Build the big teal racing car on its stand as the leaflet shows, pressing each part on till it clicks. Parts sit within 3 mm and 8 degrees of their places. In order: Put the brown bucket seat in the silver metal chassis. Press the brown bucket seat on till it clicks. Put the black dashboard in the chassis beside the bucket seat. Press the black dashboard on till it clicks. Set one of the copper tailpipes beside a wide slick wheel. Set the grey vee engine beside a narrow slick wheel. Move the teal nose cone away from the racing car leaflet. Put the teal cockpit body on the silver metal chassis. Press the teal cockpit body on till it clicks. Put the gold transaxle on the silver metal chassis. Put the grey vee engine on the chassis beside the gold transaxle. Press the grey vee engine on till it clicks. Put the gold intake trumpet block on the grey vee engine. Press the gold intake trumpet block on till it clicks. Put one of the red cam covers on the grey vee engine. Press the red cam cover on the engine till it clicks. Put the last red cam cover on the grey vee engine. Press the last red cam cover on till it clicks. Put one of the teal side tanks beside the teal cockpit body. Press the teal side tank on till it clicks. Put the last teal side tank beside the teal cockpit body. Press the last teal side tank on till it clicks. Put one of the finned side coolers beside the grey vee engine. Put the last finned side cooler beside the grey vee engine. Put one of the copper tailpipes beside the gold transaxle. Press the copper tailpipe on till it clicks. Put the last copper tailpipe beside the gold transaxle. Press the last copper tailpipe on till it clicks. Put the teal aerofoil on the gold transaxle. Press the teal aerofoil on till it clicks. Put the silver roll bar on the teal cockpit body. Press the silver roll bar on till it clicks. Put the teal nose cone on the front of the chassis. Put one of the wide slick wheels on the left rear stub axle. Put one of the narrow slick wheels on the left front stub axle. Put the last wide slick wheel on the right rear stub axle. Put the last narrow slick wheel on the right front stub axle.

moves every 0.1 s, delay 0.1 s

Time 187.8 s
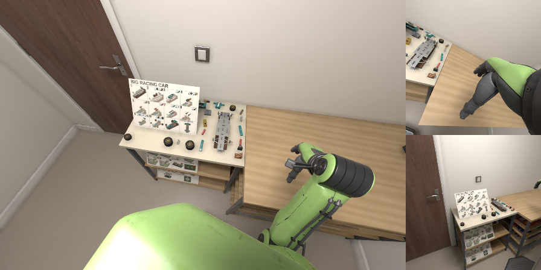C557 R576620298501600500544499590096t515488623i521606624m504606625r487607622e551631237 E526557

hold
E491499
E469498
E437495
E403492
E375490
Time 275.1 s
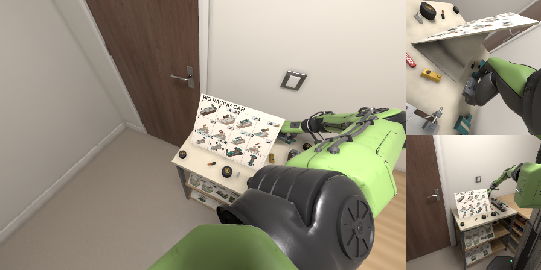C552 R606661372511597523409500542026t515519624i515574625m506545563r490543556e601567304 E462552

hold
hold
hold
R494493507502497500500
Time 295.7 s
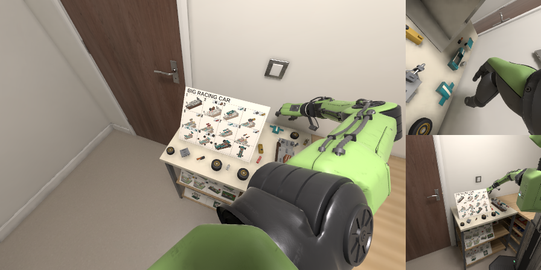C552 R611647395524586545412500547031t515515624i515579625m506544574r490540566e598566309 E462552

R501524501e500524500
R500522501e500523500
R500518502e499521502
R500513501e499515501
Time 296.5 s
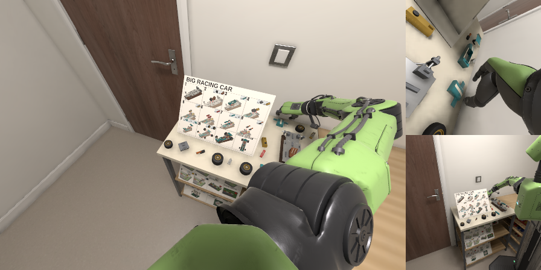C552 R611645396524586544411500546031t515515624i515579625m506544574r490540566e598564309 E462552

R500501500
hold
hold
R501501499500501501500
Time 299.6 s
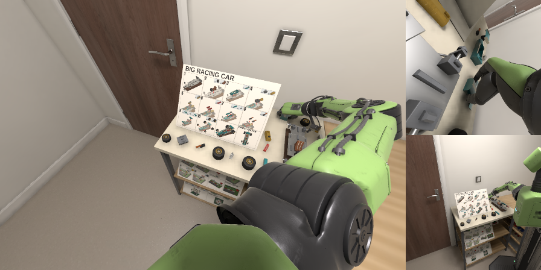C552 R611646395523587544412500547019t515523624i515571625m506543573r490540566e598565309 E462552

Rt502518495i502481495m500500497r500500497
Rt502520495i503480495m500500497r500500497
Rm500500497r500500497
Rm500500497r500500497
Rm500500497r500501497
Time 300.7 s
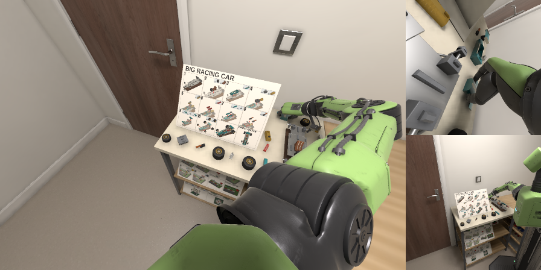C552 R611645395523587544412499547018t515524624i517570625m506544565r490541557e598564309 E462552

R499482499e500482500
R499480499e500479500
R499476500e500477501
R500472500e499475502
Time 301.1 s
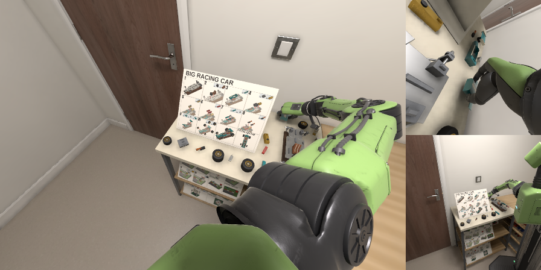C552 R611645395523587544412500547019t515524624i517570625m506545563r490542556e598563309 E462552

R500471499e499474502
R500473499e499475501
R499475499e500477500
R499475499e500477500
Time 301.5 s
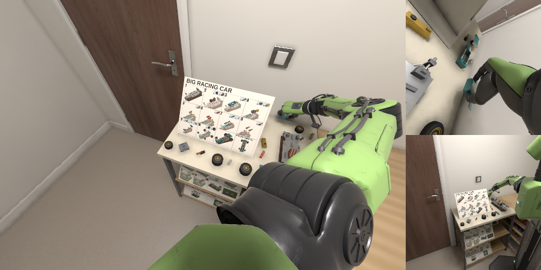C552 R611644396523587544412499547019t515524624i517570626m506545563r490542556e598563310 E462552

R499476498e500477500
R499475498e500477500
R499476498e500477500
R499475499e500476500
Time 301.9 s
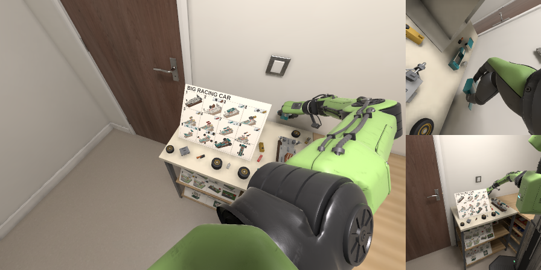C552 R611644395522587544412499547019t515524624i517570626m506545563r490542556e598563309 E462552

R499475499e500476500
R499475499e500476500
R499475499e500477500
R499476499t503520495i501481494r500501500e500477500
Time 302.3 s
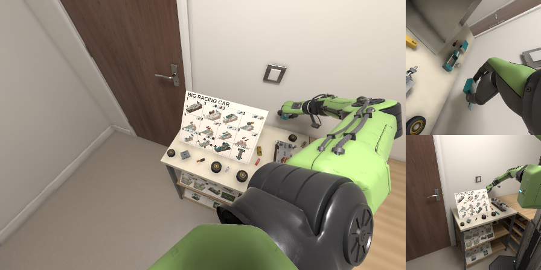C552 R611644395522587544412499547019t515524624i517570626m506545563r490542556e598563309 E462552

R499474499e500476501
R499475498e500476500
R500474498e500476501
R499475498e500477500
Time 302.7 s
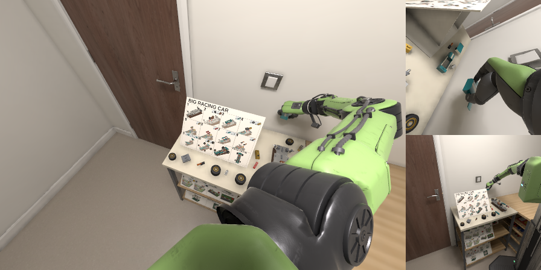C552 R611644395522587544412499547019t516523624i515569625m506545563r490543556e598563310 E462552

R499475499e500477500
R499476499e500477500
R499476499e500477500
R499476498e500477500
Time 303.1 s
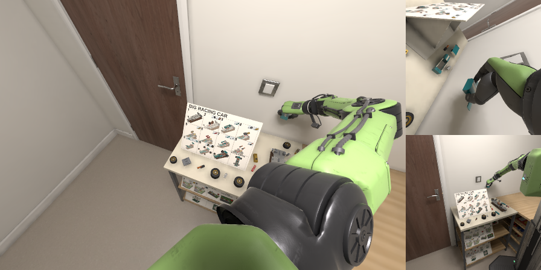C552 R611644396523587544412499547019t516523624i515569625m506545563r490543556e598563309 E462552

R499477499e500477500
R500480499t500521495e501479499
R499485499e501483499
R500490499e500489499
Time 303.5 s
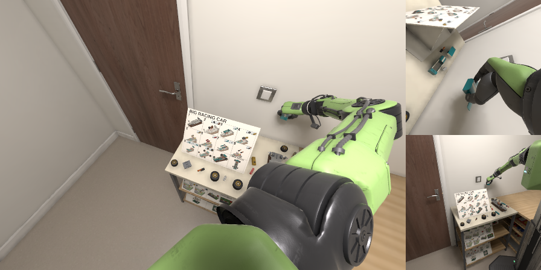C552 R611645395523587544412500547019t516524624i515569625m506545563r490543556e598564309 E462552

R500495500e500494500
hold
hold
R500507491498501502500
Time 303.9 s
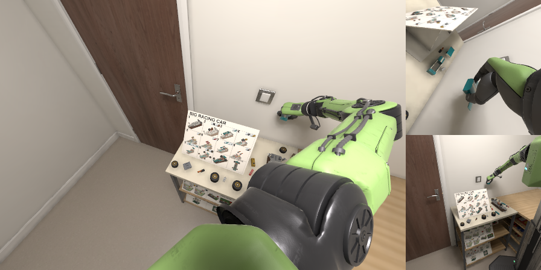C552 R611646395523587544412500547018t515524624i515570625m506545563r490543556e598565309 E462552

R501515481495502504500
R502525469493503507500
R502530461492504509500
R502532456490505510500
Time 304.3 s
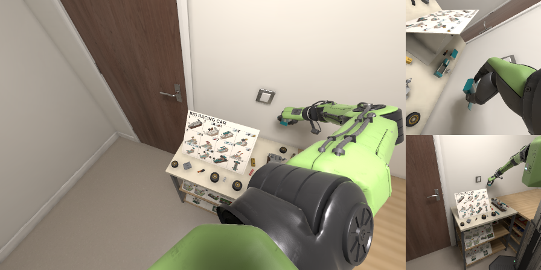C552 R612653386518591537413497550018t515524624i515570625m506545563r490543556e600569304 E462552

R501530455490505510500
R500528454490505510500
R499527453490506510500
R499525452490506510500
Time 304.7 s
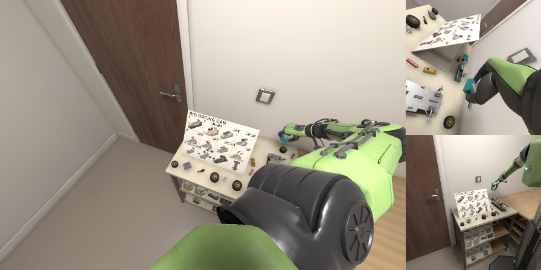C552 R612667366506597522418492557018t515524624i515570625m506545563r490543556e603575296 E462552

R498523451490506510500
R497521450490506510500
R496519450490507510500
R496518449490507510500
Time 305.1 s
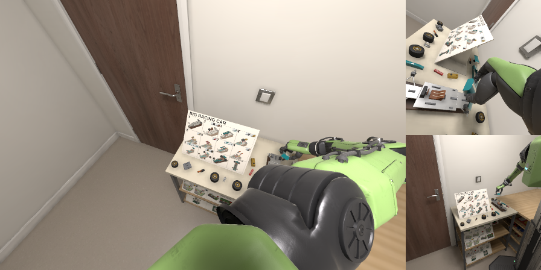C552 R610677346493599508425490565018t515524624i515570625m506545563r490543556e605580287 E462552

R495516448490507510500t500520494
R494514448490507511500
R494512447490507511500
R493510447490508511500
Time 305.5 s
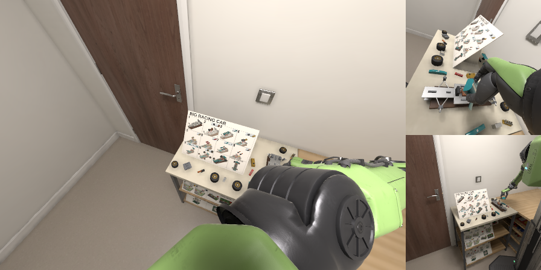C552 R608684324478598496434489574018t514524624i515570625m506545563r490543556e607584276 E462552

R492508448490508511500
R492506454491507510500
R493503461493506508500
R494501472494505506500
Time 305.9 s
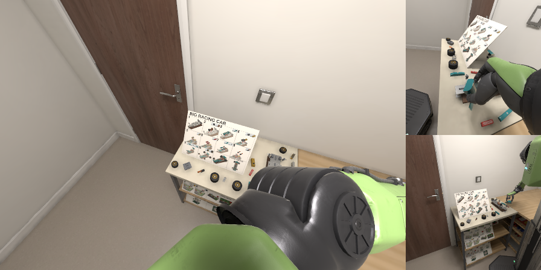C552 R604687303464592486444490583018t513524624i515570625m506545563r490543556e607587266 E462552

R496500480496503504500
R498500489
R499500496499500501500
hold
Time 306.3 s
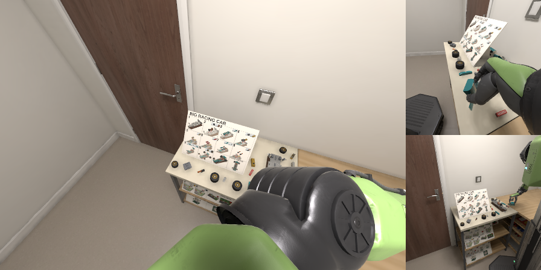C552 R603687295459590484448491585018t513524624i515570625m506545563r490543556e607587263 E462552

R500500501
hold
B500500505
B501500514
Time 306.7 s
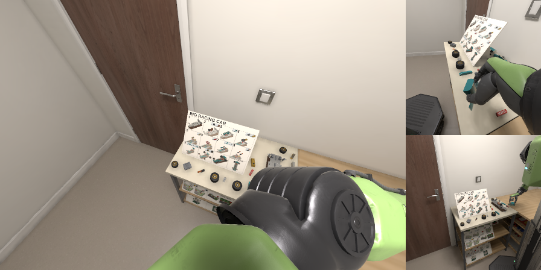C552 R603687295459590484448492585018t513524624i515570625m506545563r490543556e607587263 E462552

B502500526
R499500501 B503500536
B504500545
R499500501t503520495 B505500554
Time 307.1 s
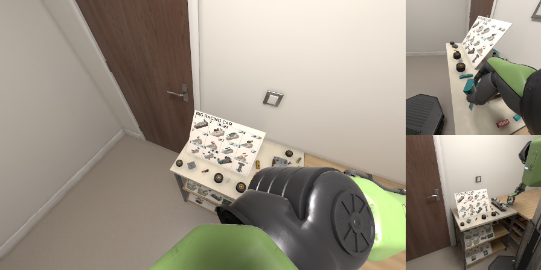C552 R603687296459590484448491585018t513524624i515570625m506545563r490543556e606587265 E462552

R499500501 B505500562
R499500501 B505500570
B506500575
B506500579
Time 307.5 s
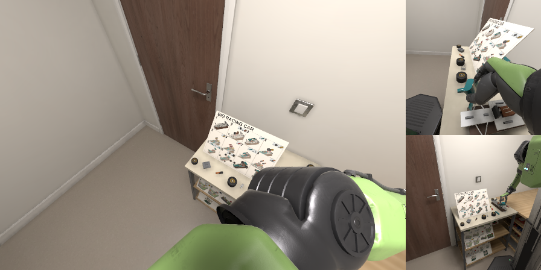C552 R603687296459590484448492585018t514524624i515570625m506545563r490543556e606587266 E462552

B507501582
R499500500 B507501584
B507501584
B506501583
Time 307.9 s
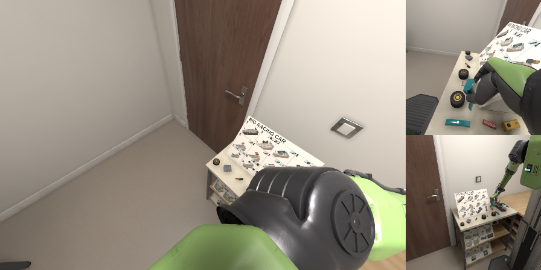C552 R602687296459590484448492585018t514524624i515570625m506545563r490543556e606587266 E462552

B506501580
B506501576
B506500571
B505500564
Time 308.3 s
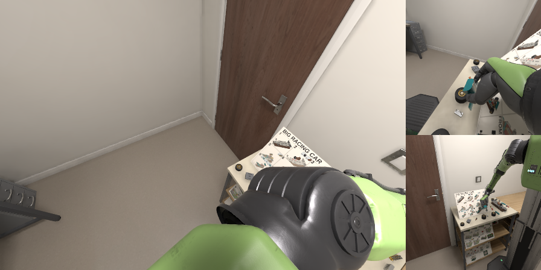C552 R602687296459590484448492585018t514524624i515570625m506545563r490543556e606587266 E462552

B505500557
R501500499 B504500549
B503500540
B502500530
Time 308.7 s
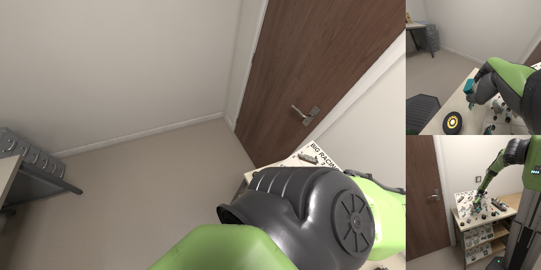C552 R603687296459590484448492585018t514524624i515570625m506545563r490543556e607587264 E462552

B502500519
R501500499
B502500500
B504500496
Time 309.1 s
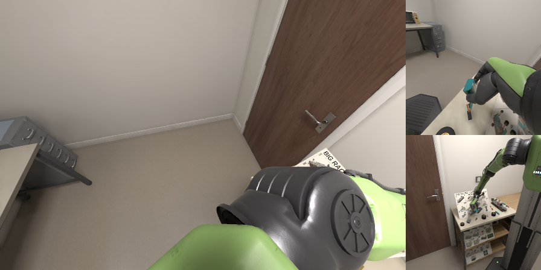C552 R603687296459590484448492585018t514524624i515570625m506545563r490543556e607587263 E462552

B508500494
B513500491
B517500489
B520500486
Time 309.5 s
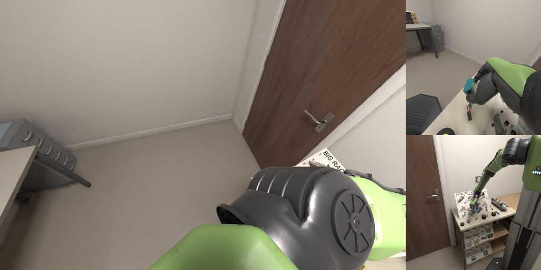C552 R603687296458590484448491585018t514524624i515570625m506545563r490543556e606587264 E462552

B524500484
B528500481
B532499478
R500500500 B535499475
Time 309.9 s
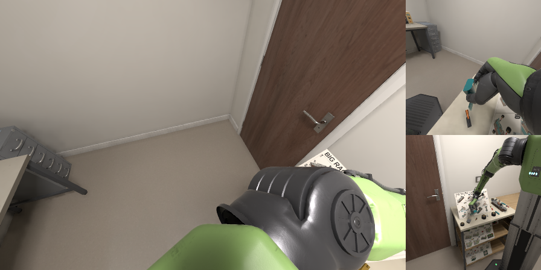C552 R603687296458590484448491585018t514524624i515570625m506545563r490543556e606587264 E462552

B538499475
B541499474
B545499471
B549499468
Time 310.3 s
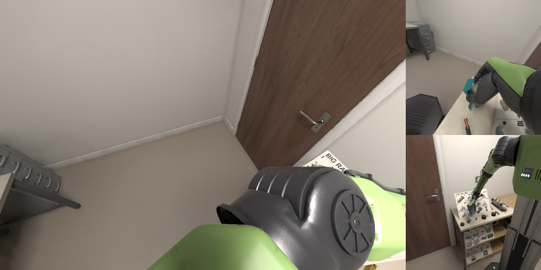C552 R603687296459590484448491585018t514524624i515570625m506545563r490543556e606587264 E462552

B551498466
B554498464
R500501500 B557498463
B560498462
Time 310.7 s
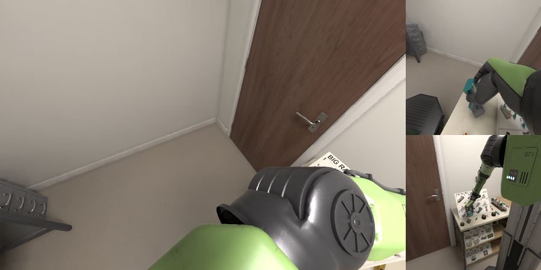C552 R603687296459590484448492585018t514524624i515570625m506545563r490543556e606587264 E462552

B563498459
B564498458
B566497456
B569497454
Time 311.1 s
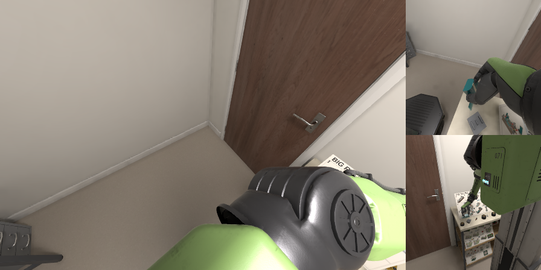C552 R603687295458589483448492585018t514524624i515570625m506545563r490543556e606587264 E462552

B572497454
B572497454
B574497452
B575496451
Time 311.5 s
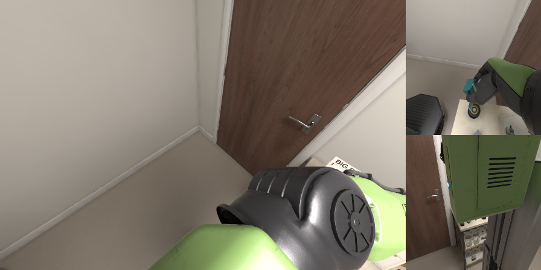C552 R603687295458589483448492585018t514524624i515570625m506545563r490543556e606587264 E462552

B577496449
B577496450
B579496451
R500500500 B579496449
